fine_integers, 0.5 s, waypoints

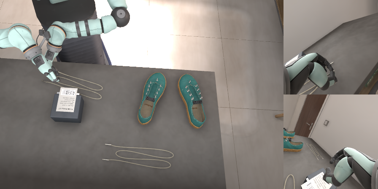R 578 -121 202, 32 34 -88, 94 0 34, 7, tips 15 25 91, 15 53 92, 5 37 62. L 401 -183 31, -10 -27 -96, -82 57 -7, 0, tips 15 -31 90, 16 -43 92, 5 -36 58. Base. Camera 1058 -13 1014, -34 20 -92, 38 92 6
57769,-12127,20244,20869,22181,7619,706,1453,2505,9089,1500,5289,9181,508,3652,6217,40090,-18346,3137,13315,-25868,2857,0,1488,-3142,9023,1639,-4342,9180,499,-3639,5776,0,0,0

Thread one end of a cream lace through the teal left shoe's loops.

57762,-12130,20243,20871,22181,7621,704,1447,2512,9097,1495,5302,9188,502,3655,6231,42536,-17294,7702,16693,-25796,6089,19,1494,-3390,8898,1671,-4085,9045,495,-3638,5764,1,1,0
